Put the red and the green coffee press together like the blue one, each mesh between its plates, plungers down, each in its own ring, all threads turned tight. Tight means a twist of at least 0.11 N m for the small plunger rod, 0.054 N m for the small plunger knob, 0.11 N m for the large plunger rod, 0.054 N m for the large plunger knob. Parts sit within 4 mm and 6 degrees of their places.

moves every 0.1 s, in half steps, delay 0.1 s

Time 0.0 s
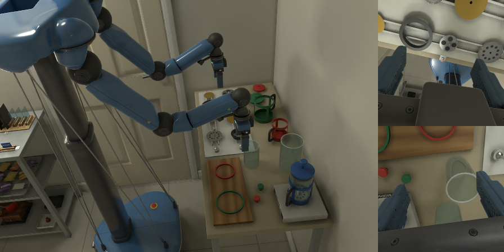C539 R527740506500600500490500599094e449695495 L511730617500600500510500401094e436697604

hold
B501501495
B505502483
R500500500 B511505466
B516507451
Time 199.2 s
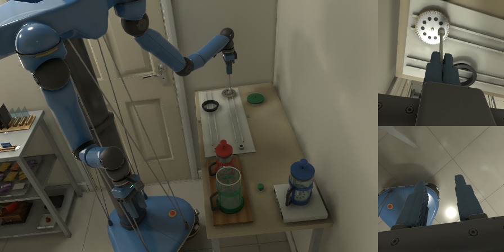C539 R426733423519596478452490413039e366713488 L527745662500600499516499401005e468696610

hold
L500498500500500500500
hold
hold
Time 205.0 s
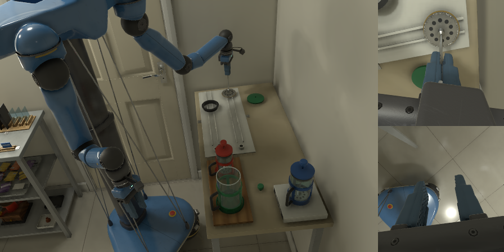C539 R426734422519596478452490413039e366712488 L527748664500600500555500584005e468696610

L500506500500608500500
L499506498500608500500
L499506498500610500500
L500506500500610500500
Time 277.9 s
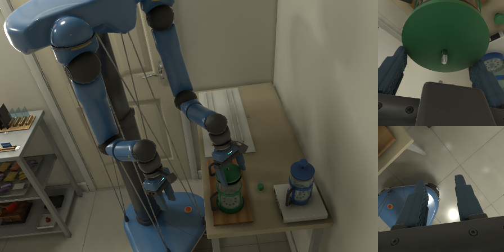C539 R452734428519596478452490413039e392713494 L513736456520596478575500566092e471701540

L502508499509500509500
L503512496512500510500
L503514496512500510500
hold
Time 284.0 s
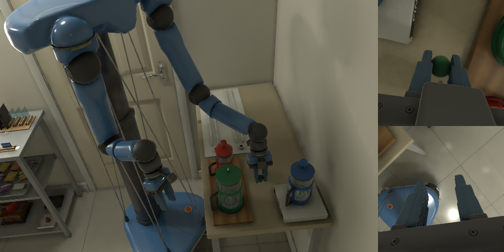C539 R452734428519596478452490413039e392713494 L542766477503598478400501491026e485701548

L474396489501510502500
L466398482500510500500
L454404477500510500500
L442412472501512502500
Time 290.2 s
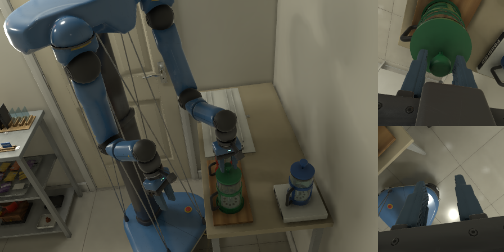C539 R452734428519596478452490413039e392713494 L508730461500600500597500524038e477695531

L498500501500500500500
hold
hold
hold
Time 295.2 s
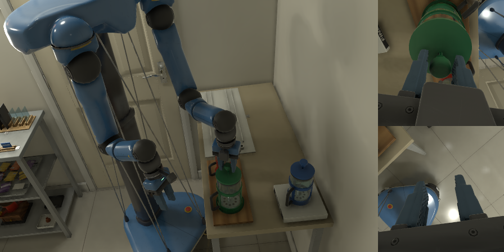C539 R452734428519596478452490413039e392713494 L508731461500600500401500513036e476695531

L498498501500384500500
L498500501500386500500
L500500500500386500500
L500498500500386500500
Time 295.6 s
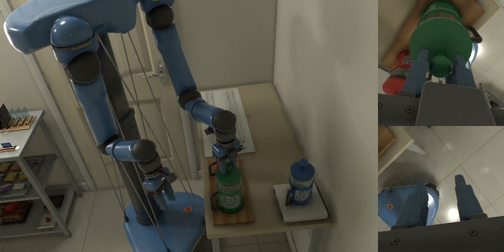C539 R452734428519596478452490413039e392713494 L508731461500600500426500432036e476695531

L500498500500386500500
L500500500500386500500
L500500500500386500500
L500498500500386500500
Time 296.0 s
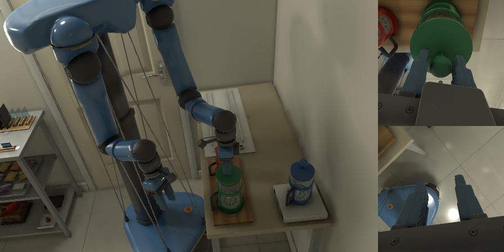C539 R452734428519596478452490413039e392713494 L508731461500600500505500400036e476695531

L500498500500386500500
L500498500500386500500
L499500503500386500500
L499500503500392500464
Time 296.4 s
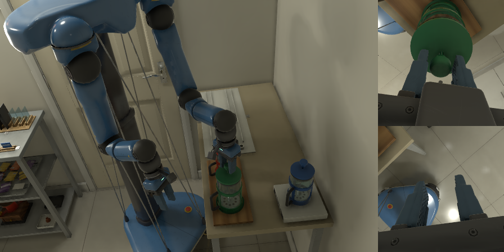C539 R452734428519596478452490413039e392713494 L508730461500600500580500439036e476695531

L500500500500434500500
L500498500500478500500
hold
L500500500
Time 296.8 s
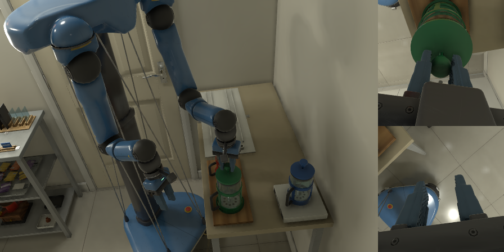C539 R452734428519596478452490413039e392713494 L508730462499600500594500466026e477695531

hold
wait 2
L500504500499548498500
L500506500499596498500
L500506500500614500500
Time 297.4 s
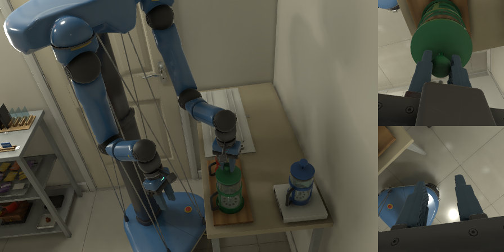C539 R452734428519596478452490413039e392712494 L508730462500600500582500443026e476695531

L500506500500616500500
L500506500500616500500
L500506500500616500500
L498506501500616500500
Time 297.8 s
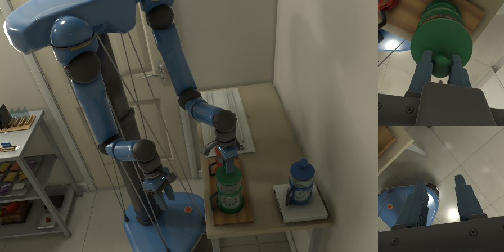C539 R452734428519596478452490413039e392712494 L508730461500600500510500400026e477695531

L498506501500616500500
L498506501500616500500
L500506500500616500500
L500506500500616500500
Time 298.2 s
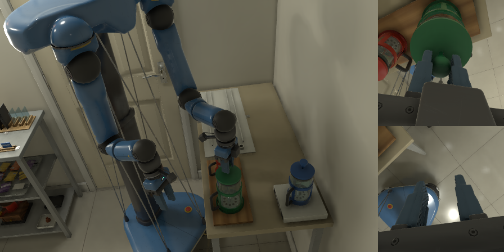C539 R452734428519596478452490413039e392713494 L508730461500600500438500422026e476695531

L498506501501614502500
L499506503501614502500
L499506503501616502500
L499506503501616502500
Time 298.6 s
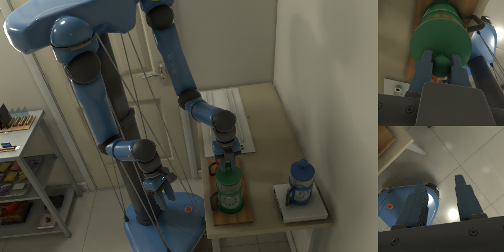C539 R452734428519596478452490413039e392713494 L508730461500600500400500508026e476695531

L498506501501616502500
L498506501501616502500
L499506503501616502500
L499506503500616500500
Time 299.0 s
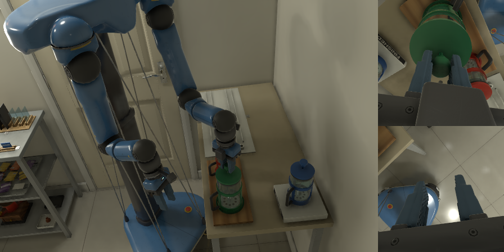C539 R452734428519596478452490413039e392713494 L508730461500600500443500582026e476695531

L501506502502614499500
L500506500502614499500
L500506500503616501500
L501506502501616502500
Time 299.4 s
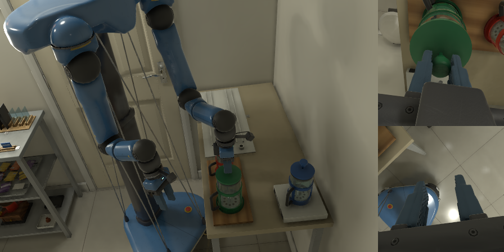C539 R452733428519596478452490413039e392713494 L508730461500600500525500597026e476695531

L501506502500608500510
L499506503500568500500
hold
hold
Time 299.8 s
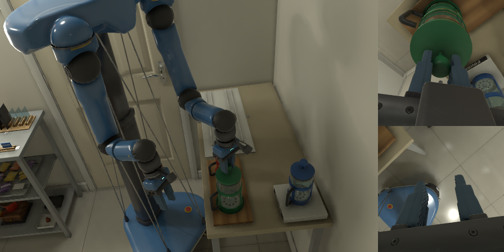C539 R452734428519596478452490413039e392713494 L508731462500600499577500563026e476695531

L500506500
hold
L500498500500492500500
L500498500502452499500
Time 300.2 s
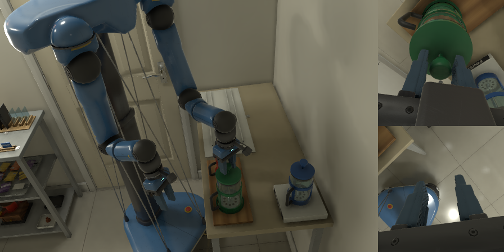C539 R452734428519596478452490413039e392713494 L508731461500600500577500564036e476695531

L500498500500408500500
L498498501500390500500
L501500502500386500500
L500500500500386500500
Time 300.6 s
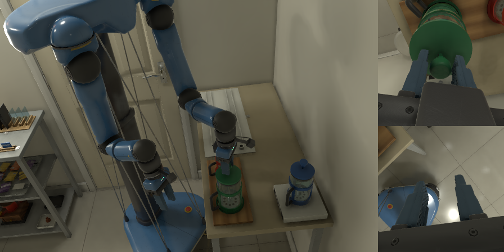C539 R452734428519596478452490413039e392713494 L508731462500600500520500598036e476695531

L500500500500386500500
L500498500500386500500
L500498500500384500500
L500498500500386500500
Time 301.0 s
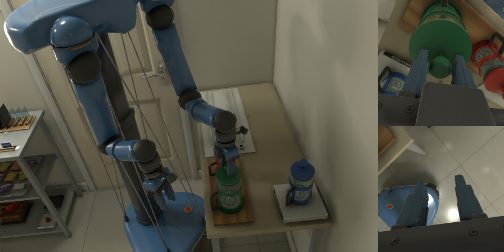C539 R452734428519596478452490413039e392713494 L508731461500600500438500578036e476695531

L498500501500386500500
L498500501500386500500
L500498500500386500500
L500498500500386500500
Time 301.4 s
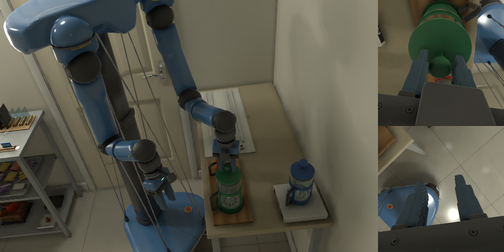C539 R452734428519596478452490413039e392713494 L508731462500600500400500502036e476695531

L500498500500386500500
L500500500500386500500
L500500500500384500500
L501498502500384500500
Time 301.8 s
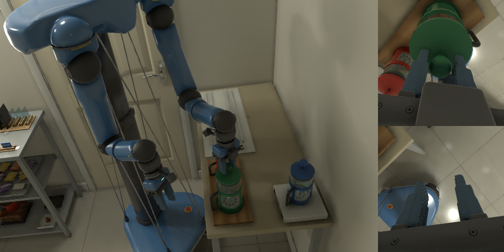C539 R452734428519596478452490413039e392713494 L508731461500600500434500425036e476695531

L501498502500386500500
L500500500500386500500
L500500500500386500500
L500498500500386500500
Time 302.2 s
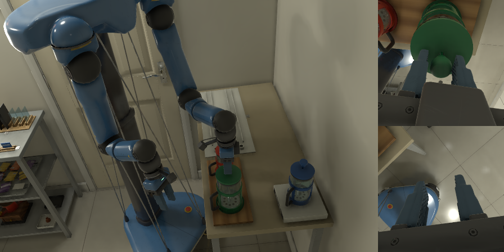C539 R452734428519596478452490413039e392713494 L508731461500600500516500401036e476695531

L498498501500386500500
L498498501500386500500
L500500500500394500464
L500500500499434498500
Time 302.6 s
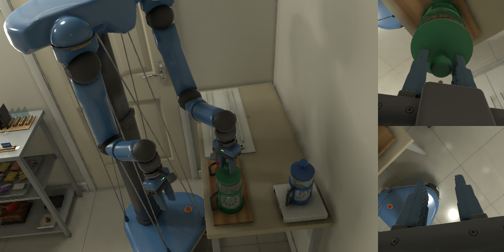C539 R452734428519596478452490413039e392713494 L508730462500600500585501448036e476695531

L500500500499478498500
L500500500500496500500
hold
hold
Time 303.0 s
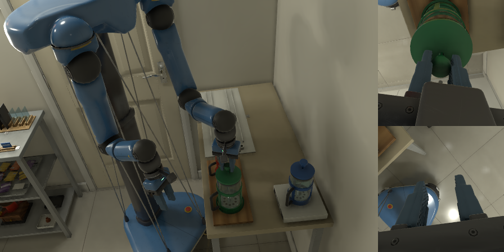C539 R452734428519596478452490413039e392713494 L508731461500600500594500466026e476695531

hold
hold
L498502501500550500500
L498504501500598500500
L500506500500612500500
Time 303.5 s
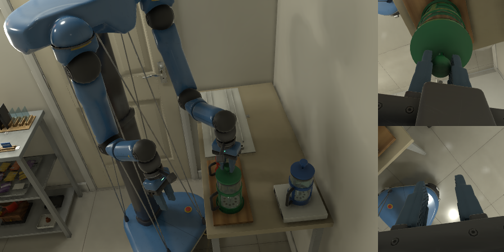C539 R452734428519596478452490413039e392712494 L508731461500600500575500434026e476695531

L500506500500614500500
L500506500501616502500
L500506500501616502500
L499506503500616500500
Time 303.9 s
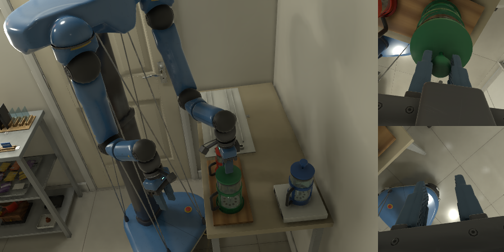C539 R452734428519596478452490413039e392712494 L508731461500600500509500400026e476695531

L499506503500614500500
L498506501501614502500
L500506500501616502500
L500506500500616500500
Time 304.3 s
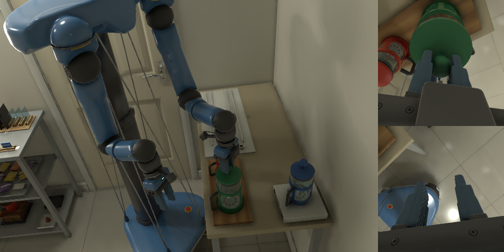C539 R452734428519596478452490413039e392713494 L508731461500600500422500437026e476695531

L498506501500614500500
L498506501500614500500
L501506502500614500500
L501506502502616499500
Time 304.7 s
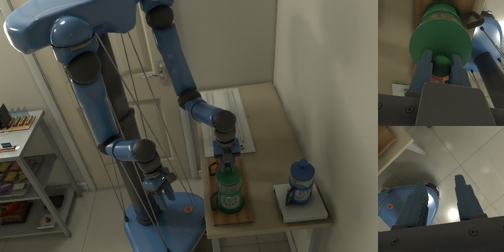C539 R452734428519596478452490413039e392713494 L508731461500600500402500519026e476695531

L500506500502616499500
L500506500500614500500
L501506502500614500500
L501506502500616500500
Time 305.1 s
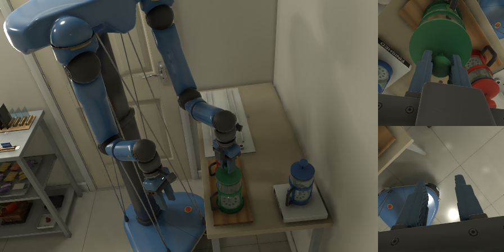C539 R452734428519596478452490413039e392713494 L508731461500600500451500587026e476695531

L500506500500616500500
L498506501502614499500
L498506501502616499500
L501506502500616500500
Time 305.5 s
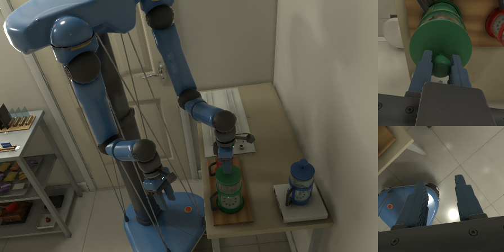C539 R452734428519596478452490413039e392713494 L508731461500600500536500593026e476695531

L501506502500608500510
L501504502500566500500
hold
L500504500500504500500
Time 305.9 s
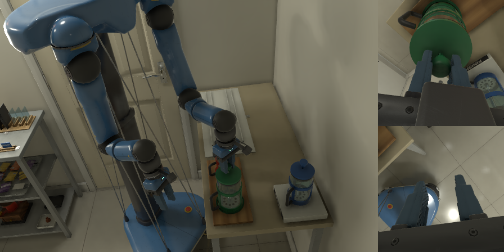C539 R452734428519596478452490413039e392713494 L508731461500600500577500563026e476695531

hold
L500502500
L498500501500490500500
L498500501500450500500
